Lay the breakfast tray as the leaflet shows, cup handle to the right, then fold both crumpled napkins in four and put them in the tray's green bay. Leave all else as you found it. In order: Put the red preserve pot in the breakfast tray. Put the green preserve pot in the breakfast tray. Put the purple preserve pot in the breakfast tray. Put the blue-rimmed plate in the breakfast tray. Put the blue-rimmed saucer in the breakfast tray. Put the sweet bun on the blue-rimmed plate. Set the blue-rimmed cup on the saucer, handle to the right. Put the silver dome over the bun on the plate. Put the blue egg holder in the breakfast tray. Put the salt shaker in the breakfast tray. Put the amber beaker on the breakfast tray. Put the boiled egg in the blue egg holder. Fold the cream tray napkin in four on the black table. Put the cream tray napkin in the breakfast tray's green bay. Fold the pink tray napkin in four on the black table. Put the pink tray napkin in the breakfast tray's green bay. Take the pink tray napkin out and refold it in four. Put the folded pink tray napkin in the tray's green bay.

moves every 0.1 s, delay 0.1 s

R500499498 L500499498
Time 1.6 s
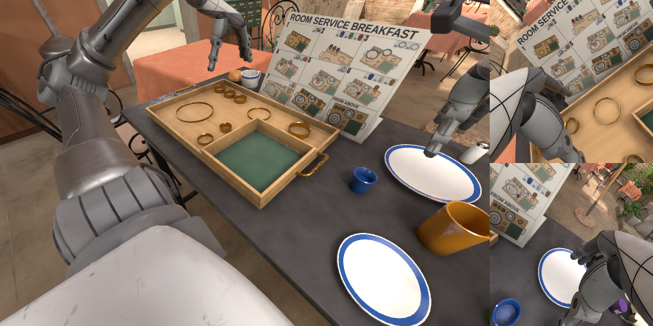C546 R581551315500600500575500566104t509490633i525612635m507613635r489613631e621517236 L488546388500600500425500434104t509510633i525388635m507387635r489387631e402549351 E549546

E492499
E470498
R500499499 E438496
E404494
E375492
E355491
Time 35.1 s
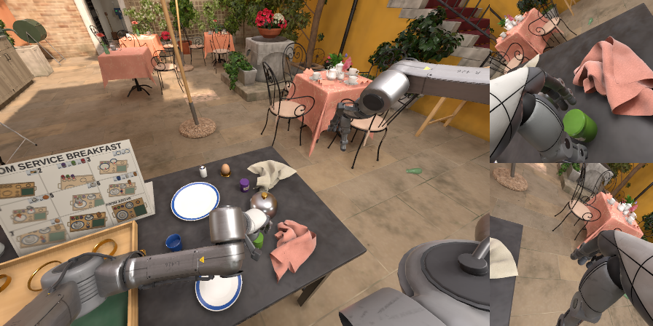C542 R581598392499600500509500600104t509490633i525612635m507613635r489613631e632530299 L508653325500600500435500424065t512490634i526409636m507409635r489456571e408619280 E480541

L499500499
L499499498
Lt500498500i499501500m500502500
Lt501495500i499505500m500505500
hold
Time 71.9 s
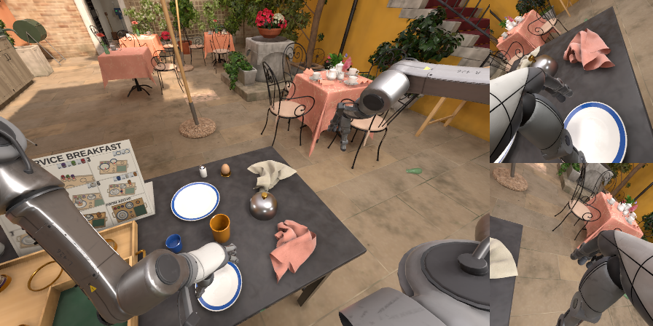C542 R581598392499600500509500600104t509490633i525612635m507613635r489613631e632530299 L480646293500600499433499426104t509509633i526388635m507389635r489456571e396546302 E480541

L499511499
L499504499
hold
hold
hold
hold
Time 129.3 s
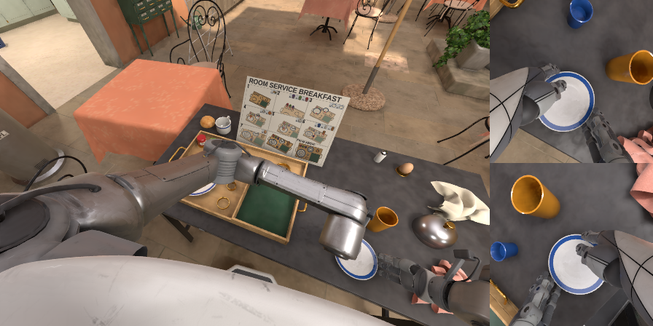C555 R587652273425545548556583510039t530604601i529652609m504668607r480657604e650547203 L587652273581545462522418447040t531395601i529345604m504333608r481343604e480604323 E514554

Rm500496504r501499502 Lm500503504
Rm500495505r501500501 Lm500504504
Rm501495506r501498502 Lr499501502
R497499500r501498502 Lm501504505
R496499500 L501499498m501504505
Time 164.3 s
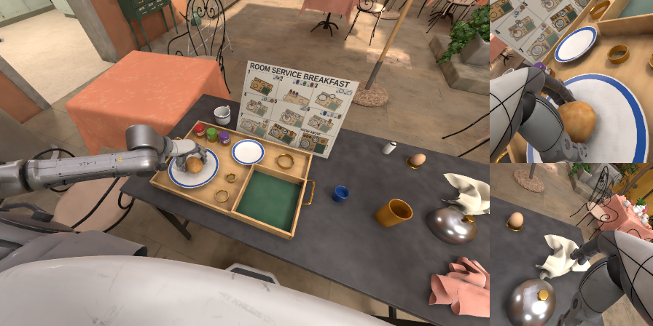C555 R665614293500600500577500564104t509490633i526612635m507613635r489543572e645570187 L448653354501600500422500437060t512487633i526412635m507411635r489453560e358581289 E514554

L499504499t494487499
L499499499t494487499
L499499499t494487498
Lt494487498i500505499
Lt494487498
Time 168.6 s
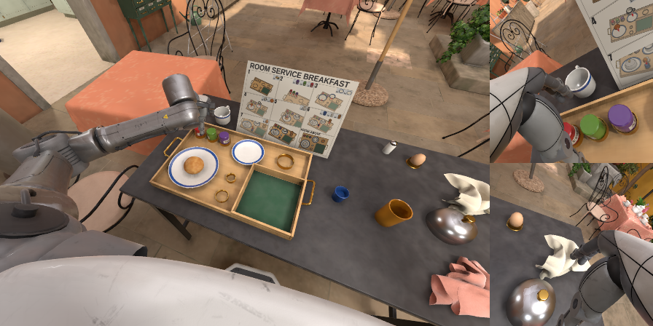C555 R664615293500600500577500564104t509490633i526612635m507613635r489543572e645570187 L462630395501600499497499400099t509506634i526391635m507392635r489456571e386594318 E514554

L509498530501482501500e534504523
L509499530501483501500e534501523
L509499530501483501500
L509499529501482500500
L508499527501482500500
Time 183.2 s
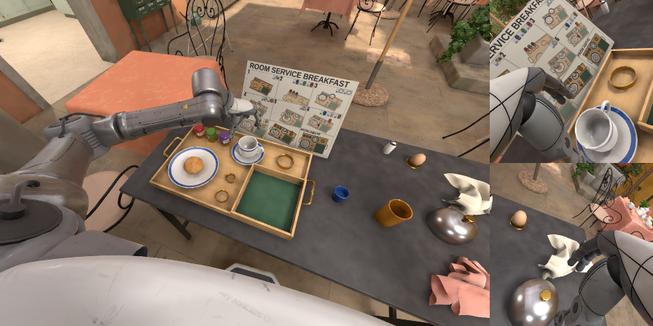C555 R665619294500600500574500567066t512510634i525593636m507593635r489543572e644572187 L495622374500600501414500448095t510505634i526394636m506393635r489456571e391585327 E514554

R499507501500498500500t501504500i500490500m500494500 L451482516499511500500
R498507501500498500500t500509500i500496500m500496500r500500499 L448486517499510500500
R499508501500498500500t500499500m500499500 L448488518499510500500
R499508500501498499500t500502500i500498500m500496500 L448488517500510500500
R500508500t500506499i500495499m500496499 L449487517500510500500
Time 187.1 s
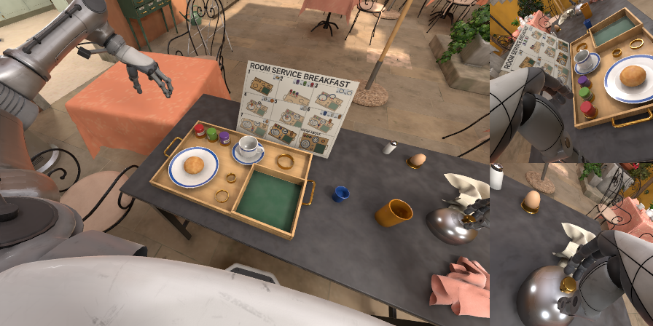C555 R665640295500600500572500570032t515527634i526574635m506575635r489543571e641585187 L415603400500600500400500510095t510505634i526394636m506393635r489456571e375560321 E514554

Rt501504500i500496500m500495500
Rt501504500i500496500m500495500
Ri500496500m500495500
Rt501504500i500496500m500495500
Rt500499500i500495500m500495500
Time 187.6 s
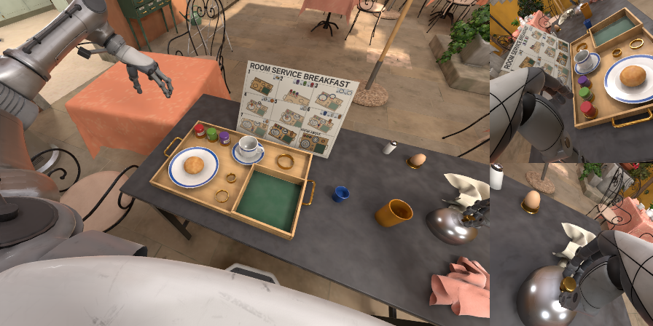C555 R665640295500600500572500570019t516532634i526569635m506567635r489543571e641585187 L415603400500600500400500510095t510505634i526394636m506393635r489456571e375560321 E514554

Ri500501500m500498500
R500500499t501511497i499496499m500496498r500500499
Rt503524493i498492497m500493496r500500497
Rt502523493i498490497m500492496
Rt502520494r500500497
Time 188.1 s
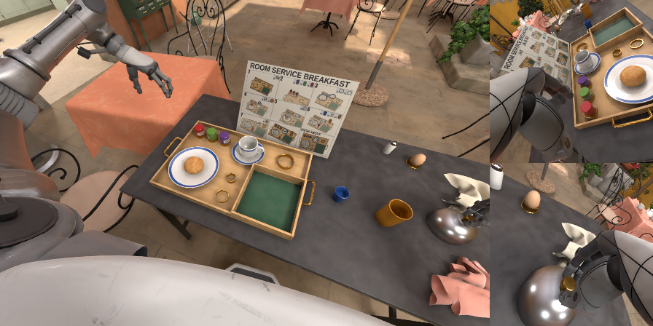C555 R665640295500600500572500570015t516535634i525568635m507565635r489543569e641585187 L415603400500600500400500510095t510505634i526394636m506393635r489456571e375560321 E514554

Rt502519493i499489496r500500497
Rt502519493r500500497
Rt502519493r500500497
Rt502519494i498490497m499491496r500501497
R499496499t502519494r500501497
R499491499t502519494r500501497
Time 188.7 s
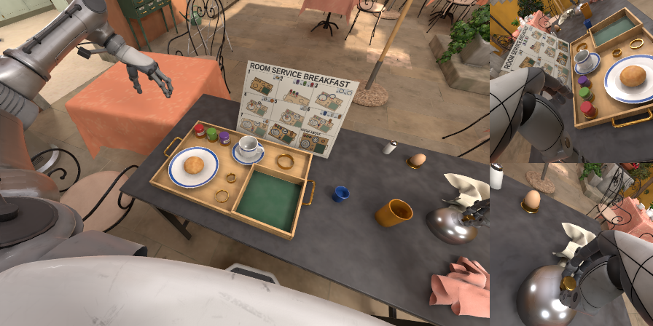C555 R665639295500600500572500570015t516535634i526568635m506565635r489544563e641585187 L415603400500600500400500510095t510505634i526394636m506393635r489456571e375560321 E514554

R499484500t502520494i498489497e506486503
R499476500t502520494r500501498e507482502
R499467500t502521493i498488496
R498459500t502524491i498486495m500490495r499501499
R495455501499499500500t502526490i497485495m500488495r499501499
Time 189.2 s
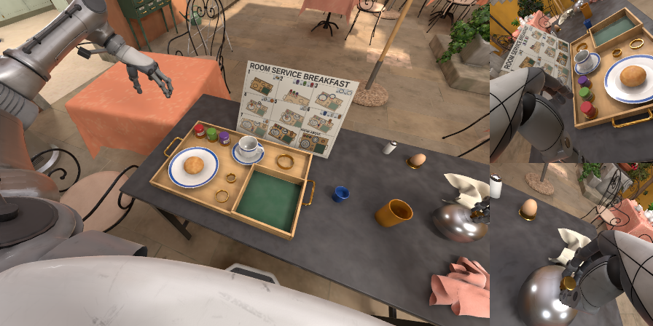C555 R665629295500600501572500570015t516535634i526568636m506565635r489545561e643576187 L415603400500600500400500510095t510505634i526394636m506393635r489456571e375560321 E514554

R488455504t502527490
R477464508499497500500t502527490
R467477512500492500500t502527490
R460488514500488500500t502527489e506491514
R457494515500488500500t502527489i498484494e506494517 Le501497501
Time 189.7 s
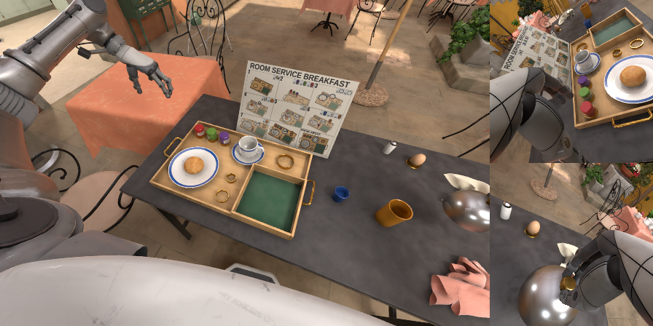C555 R652612300501600500564500577015t516535634i525568636m506564635r488546560e647567191 L415603400500600500400500510095t510505634i526394636m506393635r489456571e375560321 E514554

R455496515500488500500t502527489e506497519
R454497516500489501500t502526489
R454498516500489501500t502526489
R454497517501489501500t502526490
R455497516501489501500t502527490i497485495
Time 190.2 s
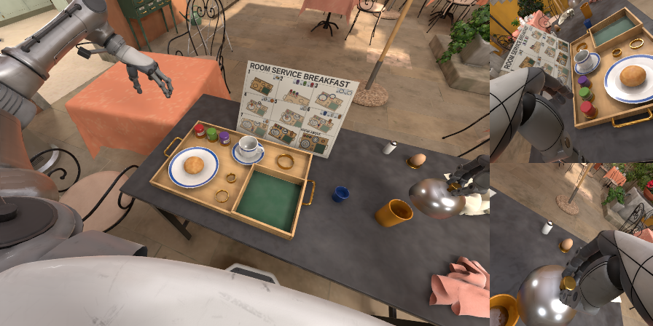C555 R629611309501600499548500588014t516535634i526567635m506564635r488546560e650568203 L415603400500600500400500510095t510505634i526394636m506393635r489456571e375559321 E514554

R454497516500489501500t502527490
R459497514500489501500t502527490
R466497512501491501500t502527490
R473498509501493501500t502527490
R475498508500494500500t502527489e486548528
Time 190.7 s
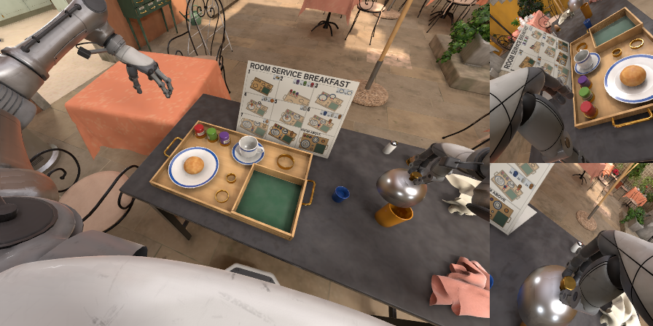C555 R611610315501600500534500594014t516535634i525568636m506564635r488546560e650576218 L415603400500600500400500510095t510505634i526394636m506393635r489456571e375559321 E514554

R476498508500494500500t502527489e463591538
R476499507500495501500t501526489e446602544
R476500506500495501500t501526489i498484494e444580543
R475499507499494500500t501526490e452552540
R468498509499493499500t501526490e455538542
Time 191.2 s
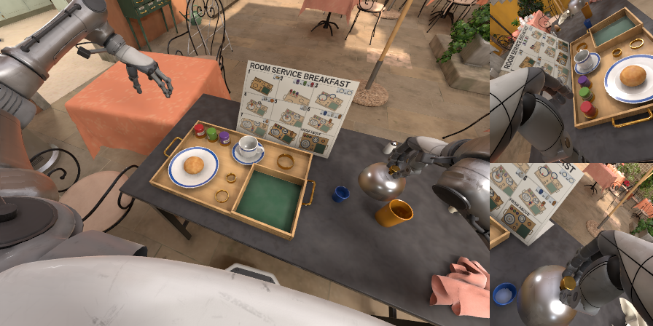C555 R597609320499600500523500597014t516535634i526567635m507564635r488546560e628615236 L415603400500600500400500510095t510505634i526394636m506393635r489456571e375558321 E514554

R460498512500491499500t501526490e461525542
R455499513500490500500t501526490i497485495
R454499513500490500500t501526490e492495531
R454498512500490500500t501526490e508481528
R455498511500490500500t501526490e515472528
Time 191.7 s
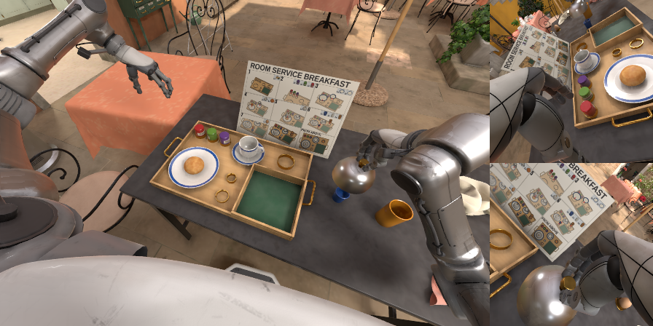C555 R577609326501600500509500600014t516535634i526567635m507564635r488546560e618618254 L415604400500600500400500510095t510505634i526394636m506393635r489456571e375559321 E514554

R455499511500490501500t501526490e503480530
R454500511500491501500t501526490e487493531
R453500511500492502500t501526490e477500531
R453499510500492501500t501526490e474501531
R454499509500492501500t501526490e473501530
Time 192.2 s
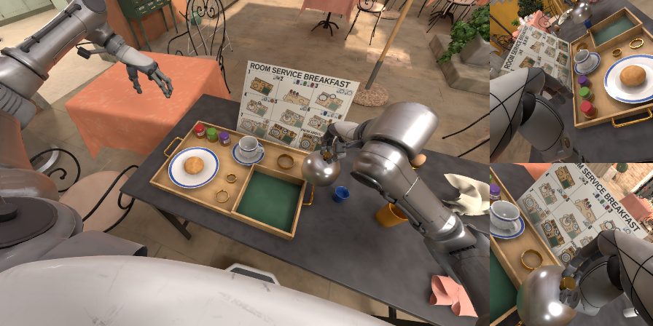C555 R551610333501600500491501600014t516535634i526567636m507564635r488546560e612613271 L415604400500600500400500510095t510505634i526394636m506393635r489456571e375559320 E514554

R455500509500492501500t501526490
R454500509501492501500t501526490
R454500509501492501500t501526490
R453500508501492501500t501526490
R453501507500492501500t501526490i497484494
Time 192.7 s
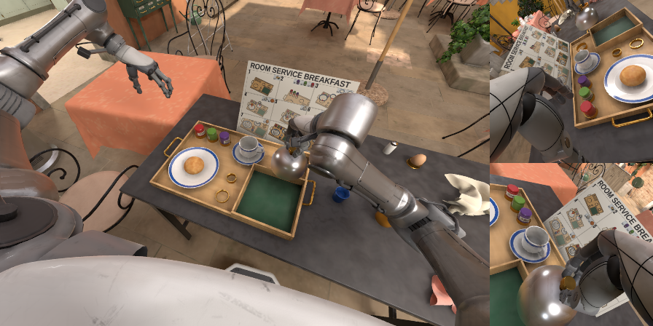C555 R527610339501600500477500597014t516535634i526567636m507564635r488546560e597612285 L415604400500600500400500510095t510505634i526394636m506393635r489456571e375558320 E514554

R453501507500493501500t501526490
R454500507500493501500t501526490
R454500507501493501500t501526490
R454500507501492501500t501526490e476487520
R453501507501492501500t501526490e482477524
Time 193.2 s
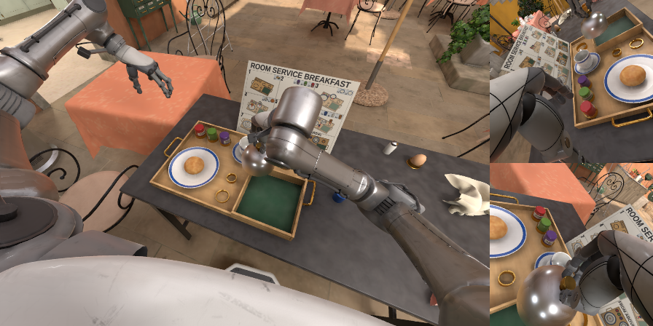C555 R502611343501600499464501593014t516535634i526567635m507564635r488546560e581609295 L415604399500600500400500510095t510505634i526394636m506393635r489456571e375558320 E514554

R454500507501493501500t501526490e488467528
R454500507500493501500t501526490e489460529
R454500508500493501500t501526490e487455529
R454500508500493501500t501526490e479466522
R454500507500492502500t501526490e470481514
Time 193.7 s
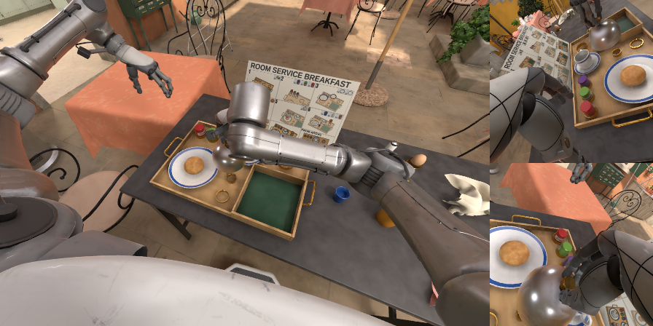C555 R480612347502600500454501589014t516535634i526567635m507564635r488546560e572590309 L415604399500600500400500510095t510505634i526394636m506393635r489456571e375558320 E514554

R453500507501492502500t501526490e465490509
R454501507501492501500t501526490
R457505507501493501500t501526490
R460510506500494502500t501526490
R471516504t501526490e477497501
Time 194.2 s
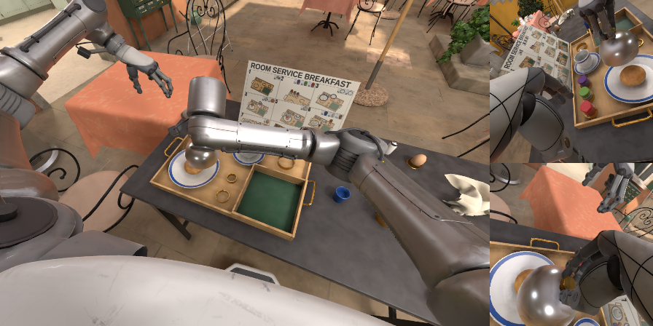C555 R455615352501600499441501581014t516535634i526567635m507564635r488546560e554585312 L415604399500600500400500510095t510505634i526394636m506393635r489456571e376558320 E514554

R482520502t501526490e488493502
R491518501501500501500t501526490e496493502
R495513500t501526490e497494502
R499507499t501526490
Rt501526490
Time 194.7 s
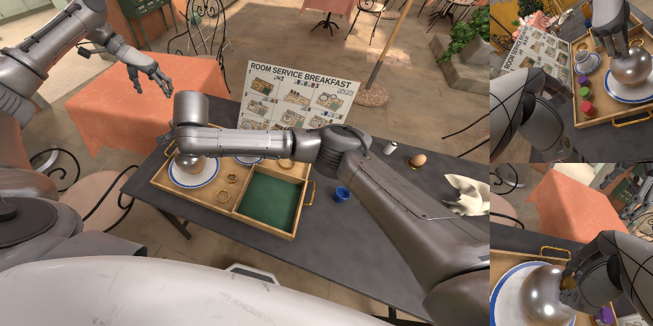C555 R449624353501600500440501580014t516535634i526567635m507564635r488546560e551582313 L416604399500600500400500510095t510505634i526394636m506393635r489456571e376558320 E514554

Rt501526490
Rt500526490m500489495
Rt500526490
Rt500526490
Rt500526490
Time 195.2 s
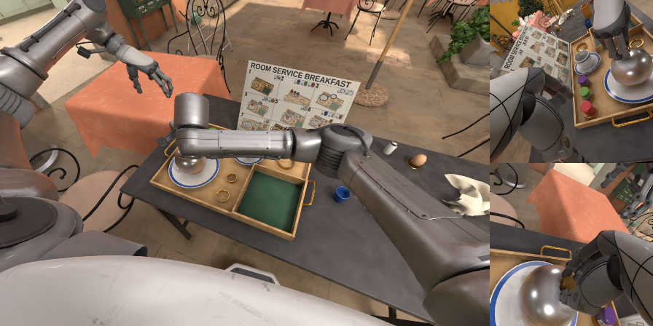C555 R449624353500600500441500580014t516535634i526567635m507564635r488546560e551583313 L415603399500600500400500510095t510505634i526394636m506393635r489456571e376558320 E514554

R502498499t500526490
Rt500526490
Rt501526490
Rt501526490
Rt501526490
R501499498t501526490
R501500498t501526490
R501502499t501526490m499489495
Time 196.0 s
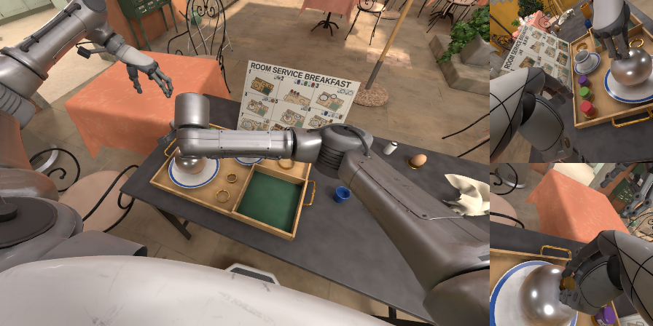C555 R449624353500600500441500580014t516535634i526567635m507564635r488546560e551583313 L415603399500600500400500510095t510505634i526394636m506393635r489456571e376558320 E514554

R501504499t501526490
R501504498t501526490
R500504498t501526490
R500504499t501526490
R501504499t501526490
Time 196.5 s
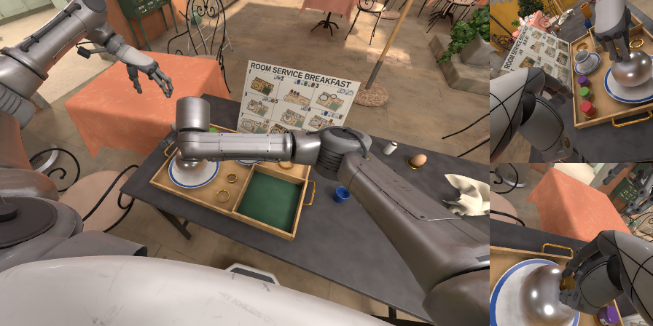C555 R449627353501600500441501580014t516535634i526567635m507564635r488546560e551584312 L415603399500600500400500510095t510505634i526394636m506393635r489456571e376558320 E514554

R501504499t501526490
R501504499t501526490
R501504498t501526490
R501504498t501526490
R501504498t501526490
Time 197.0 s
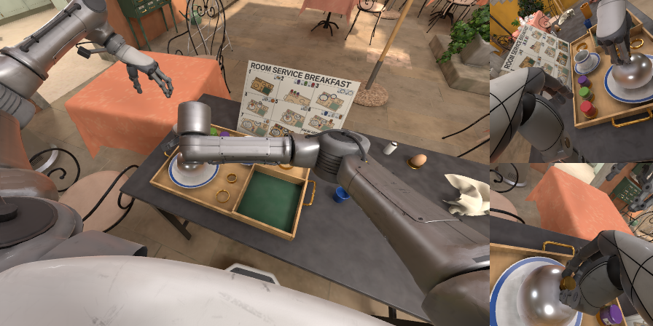C555 R449630353500600500441500580014t516535634i526567635m507564635r488546560e551586312 L415603399500600500400500510095t510505634i526394636m506393635r489456571e376558320 E514554

R500504499t501526490e500496501
R500504499t501526490e500492503
R501504499t501526490e501490504
R502504498t501526490e501495502
R501503498t501526490e500499500
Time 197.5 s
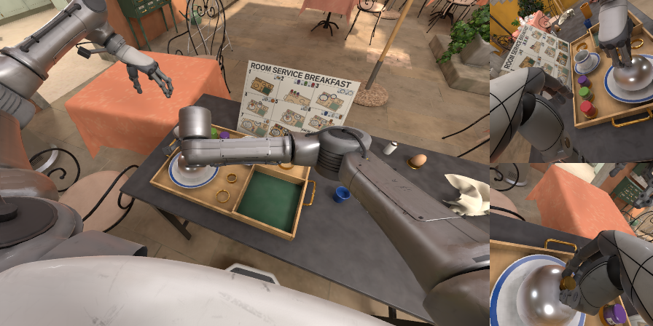C555 R449633353500600500441500580014t516535634i526567635m507564635r488546560e552584313 L415604399500600500400500510095t510505634i526394636m506393635r489456571e376558320 E514554

R501504499500500501500t501526490e499502499
R501504499t501526490
R501505499t501526490
R501504498t501526490
R501504499t501526490
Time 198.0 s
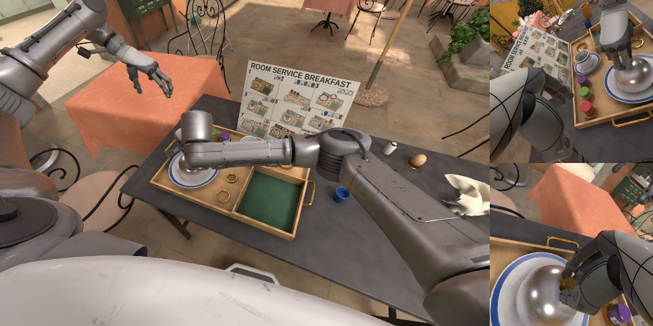C555 R449635353500600500441500580014t516535634i526567635m507564635r488546560e552585312 L415604399500600500400500510095t510505634i526394636m506393635r489456571e376558320 E514554

R501498499t500526490
Rt500526490
Rt500526490
Rt501526490
Rt501526490
Rt500526490
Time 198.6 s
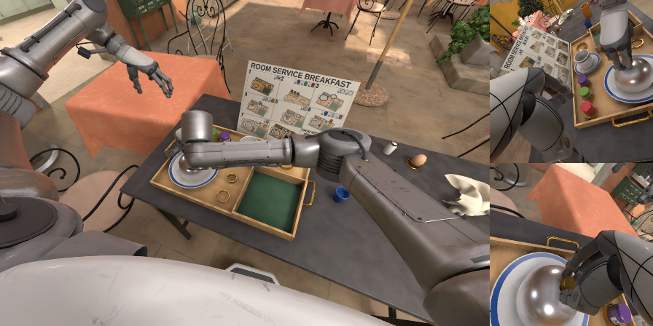C555 R449635353500600500441500580015t516535634i526567635m507565635r488546560e552585312 L415604399500600500400500510095t510505634i526394636m506393635r489456571e376558320 E514554

R501499498t500516495i498490497m500494497
Rt500503500i500498500m500499500
Rt500499500i500501500m500501500
hold
Rt500500499i500501499m500501499
Rt500499500m500501500
Rt499496500i500504500m500504500
R500499499t499492500i499508500m500510500r500498504
Rt498490500i499510500m500513500r501497507
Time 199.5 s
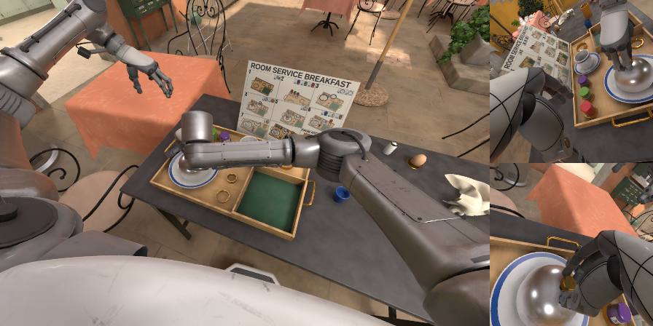C555 R449635353500600500441500580030t515528634i526575635m507573635r489545562e552585312 L415604399500600500400500510095t510505634i526394636m506393635r489456571e376558320 E514554

Rt499491500i499508500m500511500r501497507
Ri500504500m500505500r501499506
Rr500500505
hold
hold
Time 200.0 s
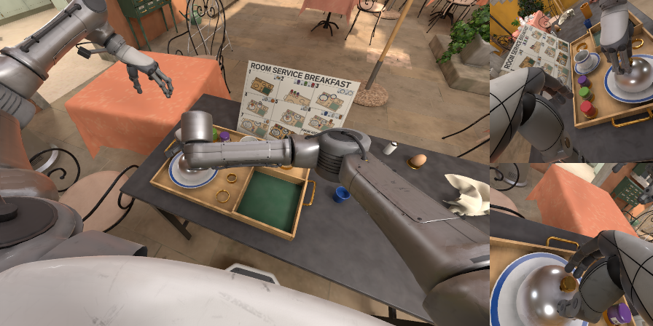C555 R449635353500600500441500580044t514521634i526581635m507581635r489543571e552585312 L415604399500600500400500510095t510505634i526394636m506393635r489456571e376558320 E514554

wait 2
R501492499t500497500i500503500m500503500
R502485499t499494500i500506500m500506500
R503475498501500500500t499491500i500509500m500509500
R507469497501501499500t498490500i500510500m500510500
R519467496500503499500
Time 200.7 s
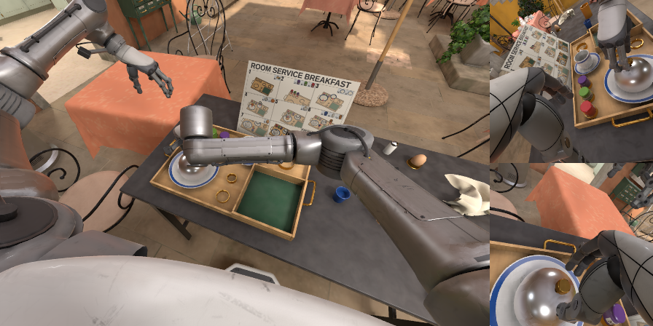C555 R450628353500600501441499581057t513514634i526588635m507588635r489543571e553581314 L415604399500600500400500510095t510505634i526394636m506393635r489456571e376558320 E514554

R533473493500506500500e528489504
R545484491500508500500
R551494490500508500500
R552499490499509499500
R552500490499509499500
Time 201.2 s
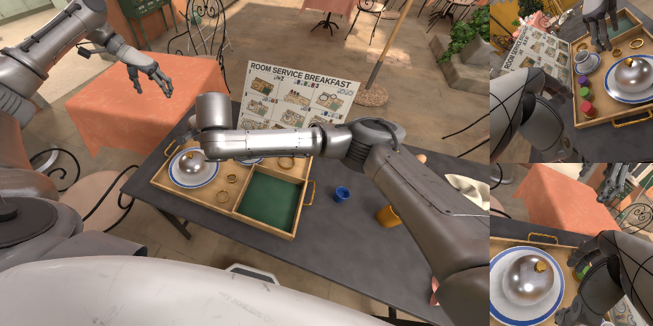C555 R469619349499600502450498587068t512508634i526593635m507593635r489543571e572581313 L415604399500600500400500510095t510505634i526394636m506393635r489456571e375558320 E514554

R552500490499509499500e543504489
R553501489499509499500e543503487
R553501489499509499500e542502485
R552501489499509499500e541503483
R553502488500509499500e541503480
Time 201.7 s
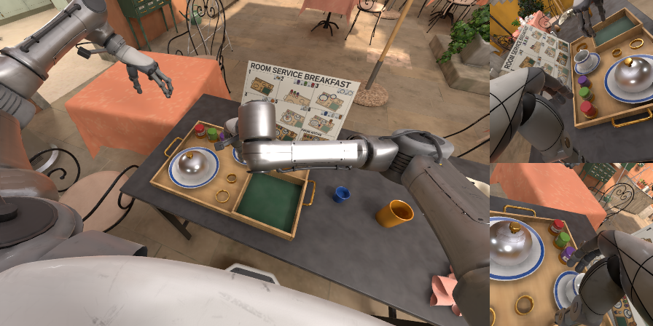C555 R495619345500600501465499594068t512508634i526593635m507593635r489543571e594583305 L415604399500600500400500510095t510505634i526394636m506393635r489456571e375559320 E514554

R552503487500509499500e540503478
R552504487499509499500e540501476
R552504487499509500500
R553505487499509500500
R552505486499510499500
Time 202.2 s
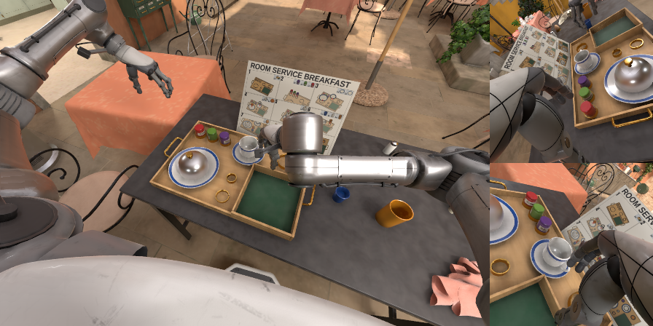C555 R524621338500600501482499598068t512508634i526593635m507593635r489543571e615585291 L415604399500600500400500510095t510505634i526394636m506393635r489456571e375558320 E514554

R551506486500510499500
R551507485500509499500e535496464
R551507485500509500500e534492462
R551506485499509500500
R551507485499509499500
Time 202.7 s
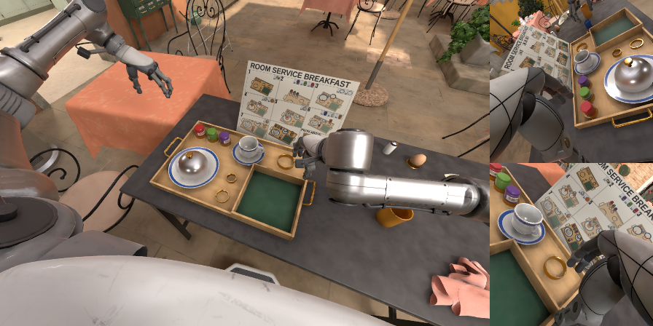C555 R547624332500600501497499600068t512508634i526593635m507593635r489543571e633583272 L415604400500600500400500510095t510505634i526394636m506393635r489456571e375559320 E514554

R551507485500509499500
R551507485500509500500
R550507485500509500500e524483456
R548512486500509500500
R543518488500508499500
